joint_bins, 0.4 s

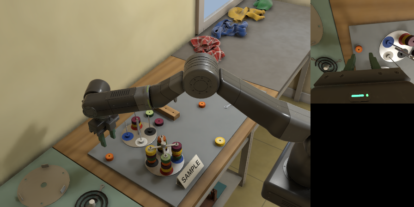R joints -30 67 35 0 78 30, 714 307 103, 0 -1 -100, 1 -100 1, 41. Torso joints 449. Base. Camera -3 862 983, 50 -59 -63, -79 -60 -6

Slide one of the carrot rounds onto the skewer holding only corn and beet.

125 141 128 128 114 132 94 128 128 128 128
